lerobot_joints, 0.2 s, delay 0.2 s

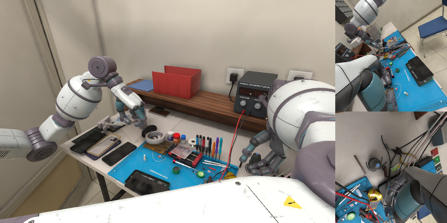R joints 123 52 -97 65 98 -103 75, 766 -452 117, -54 53 -65, 15 -70 -70, 28, tips 21 35 153, 30 82 154, 6 84 155. L joints 79 16 -29 109 -114 103 156, 675 -16 179, 4 1 -100, -14 99 0, 8, tips 24 -38 133, 26 -79 136, 9 -54 92. Torso joints 344. Camera 241 -473 560, 74 49 -47, 54 -84 -2
{"right_j1.pos": 123.3, "right_j2.pos": 51.5, "right_j3.pos": -96.9, "right_j4.pos": 64.8, "right_j5.pos": 97.7, "right_j6.pos": -103.0, "right_j7.pos": 75.3, "right_grip.pos": 23, "right_thumb_x.pos": 21.1, "right_thumb_y.pos": 34.8, "right_thumb_z.pos": 153.1, "right_index_x.pos": 30.2, "right_index_y.pos": 81.9, "right_index_z.pos": 154.4, "right_middle_x.pos": 5.8, "right_middle_y.pos": 84.3, "right_middle_z.pos": 155.1, "left_j1.pos": 79.1, "left_j2.pos": 16.1, "left_j3.pos": -28.6, "left_j4.pos": 109.0, "left_j5.pos": -114.2, "left_j6.pos": 102.8, "left_j7.pos": 156.2, "left_grip.pos": 7, "left_thumb_x.pos": 24.1, "left_thumb_y.pos": -37.9, "left_thumb_z.pos": 133.4, "left_index_x.pos": 26.0, "left_index_y.pos": -78.6, "left_index_z.pos": 135.7, "left_middle_x.pos": 8.9, "left_middle_y.pos": -54.1, "left_middle_z.pos": 92.4, "t1.pos": 343.9}

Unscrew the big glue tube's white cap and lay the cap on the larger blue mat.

{"right_j1.pos": 129.1, "right_j2.pos": 54.4, "right_j3.pos": -95.8, "right_j4.pos": 68.5, "right_j5.pos": 98.8, "right_j6.pos": -109.6, "right_j7.pos": 76.5, "right_grip.pos": 22, "right_thumb_x.pos": 21.1, "right_thumb_y.pos": 35.7, "right_thumb_z.pos": 153.1, "right_index_x.pos": 30.1, "right_index_y.pos": 81.3, "right_index_z.pos": 154.4, "right_middle_x.pos": 5.8, "right_middle_y.pos": 82.0, "right_middle_z.pos": 154.4, "left_j1.pos": 80.1, "left_j2.pos": 17.6, "left_j3.pos": -29.9, "left_j4.pos": 108.9, "left_j5.pos": -112.5, "left_j6.pos": 101.6, "left_j7.pos": 157.2, "left_grip.pos": 7, "left_thumb_x.pos": 24.2, "left_thumb_y.pos": -37.3, "left_thumb_z.pos": 133.4, "left_index_x.pos": 25.9, "left_index_y.pos": -79.1, "left_index_z.pos": 135.6, "left_middle_x.pos": 8.9, "left_middle_y.pos": -54.1, "left_middle_z.pos": 92.5, "t1.pos": 346.2}
